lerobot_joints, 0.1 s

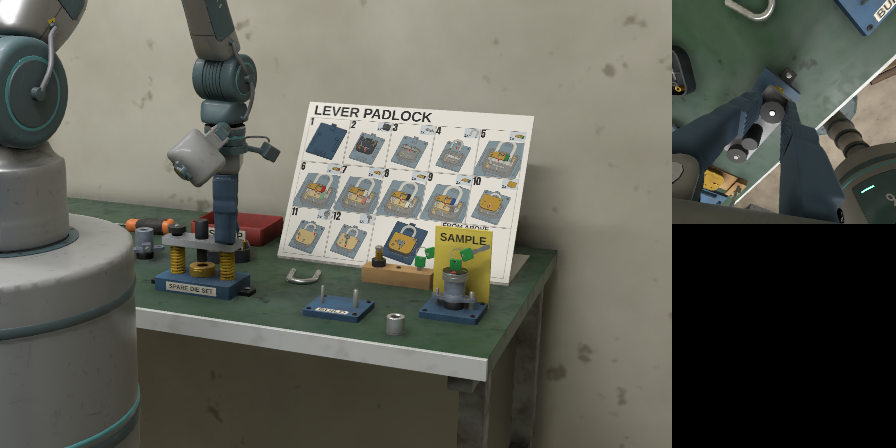R joints -4 37 119 1 24 -119, 495 36 99, 0 1 -100, -84 -54 0, 28. Torso joints 248. Base. Camera -743 -943 518, 82 51 -25, 53 -85 1
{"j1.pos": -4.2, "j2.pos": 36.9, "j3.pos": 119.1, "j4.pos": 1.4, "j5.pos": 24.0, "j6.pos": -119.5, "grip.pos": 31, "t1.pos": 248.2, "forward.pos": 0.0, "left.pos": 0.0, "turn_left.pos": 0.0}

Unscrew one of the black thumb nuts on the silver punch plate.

{"j1.pos": -3.6, "j2.pos": 37.1, "j3.pos": 118.2, "j4.pos": 0.3, "j5.pos": 24.5, "j6.pos": -148.0, "grip.pos": 43, "t1.pos": 248.2, "forward.pos": 0.0, "left.pos": 0.0, "turn_left.pos": 0.0}
